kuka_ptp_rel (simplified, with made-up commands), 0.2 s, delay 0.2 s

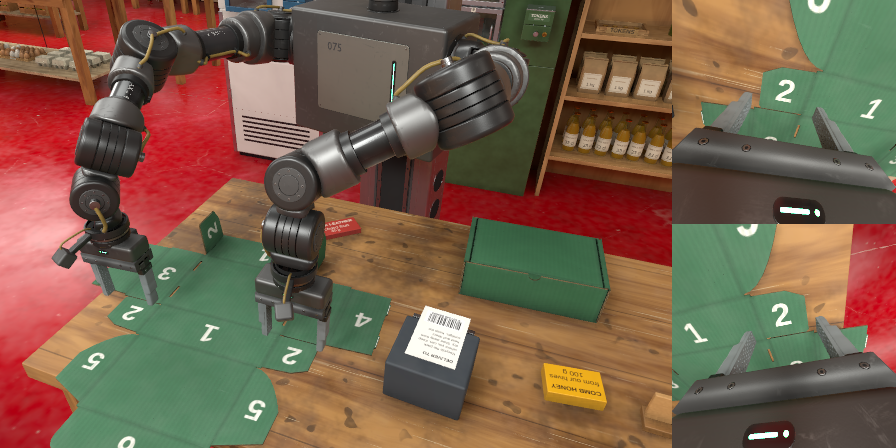R joints 98 5 -126 54 -63 29 -52, 659 -156 43, -1 5 -100, 26 -97 -5, 85. L joints 105 14 -126 87 -56 16 -1, 577 153 45, 1 -4 -100, 26 -97 4, 85. Torso joints 672. Base. Camera 1038 535 665, -69 -45 -56, -55 83 1

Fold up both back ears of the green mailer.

R: PTP_REL {A1 -2.44, A2 -0.96, A3 -0.78, A4 -2.26, A5 1.41, A6 -0.40, A7 -0.37}
L: PTP_REL {A1 -2.69, A2 -0.75, A3 -0.61, A4 -2.00, A5 1.13, A6 -1.31, A7 -0.82}
